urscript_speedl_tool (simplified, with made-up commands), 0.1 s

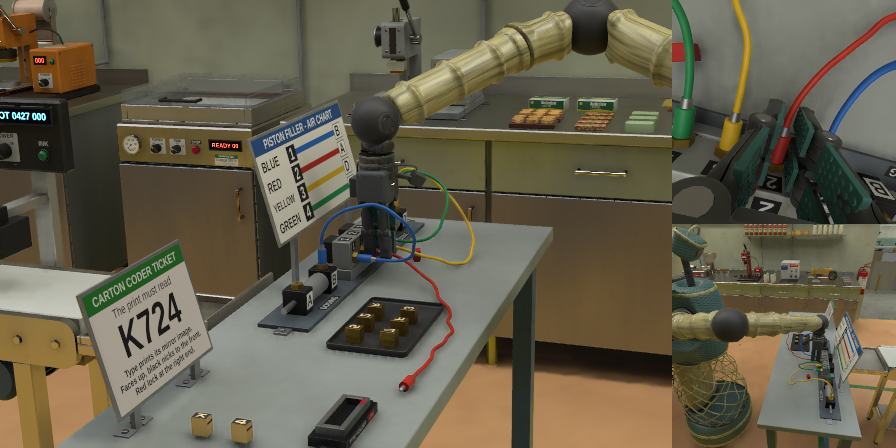R 61 561 1835, 1 100 -1, -35 -1 -94, 13. Camera 617, -1 27 96, 100 3 0

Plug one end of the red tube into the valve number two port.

speedl(in_tool([-0.024, -0.002, -0.001, 0.00, 0.00, 0.00]), a=5)
rq_move(254)
